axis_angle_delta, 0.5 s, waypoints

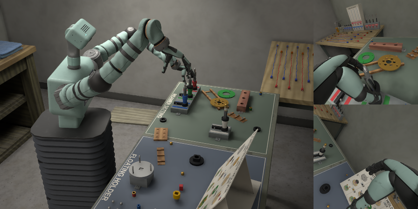R 579 -330 1366, 0 0 -100, 100 0 0, 81, tips 13 -10 103, 18 89 104, 3 90 105. L 630 282 1028, 29 -41 -86, -81 -59 0, 36, tips 13 -6 105, 13 -72 106, 5 -37 62. Base. Camera 648 -1645 1952, -10 87 -49, 99 10 -3

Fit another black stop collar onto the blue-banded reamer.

right position: 0.0 0.0 0.0; thumb: 0.0 0.0 0.0; index: 0.0 0.0 0.0; middle: 0.0 0.0 0.0
left position: -1.0 -1.4 7.4; rotation: -0.01 0.01 -1.00 3.3; gripper: 3.6; thumb: 0.0 0.0 0.0; index: 0.0 -0.1 0.0; middle: 0.0 0.0 0.0
base: 0.0 0.0 0.0
